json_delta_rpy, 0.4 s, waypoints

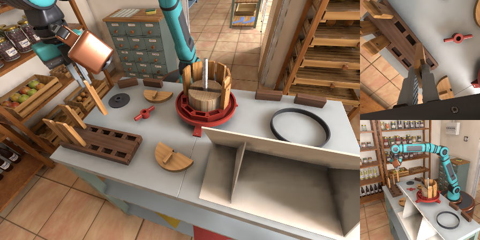R 735 -381 247, -1 0 -100, -64 77 0, 8. Camera 1179 -123 508, -68 0 -74, 11 99 -10

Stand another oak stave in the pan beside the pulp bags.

{"arm": {"position": {"x": 18.2, "y": 103.4, "z": 8.4}, "rotation": {"roll": -0.1, "pitch": -0.3, "yaw": -31.6}, "grip": 0.00}}
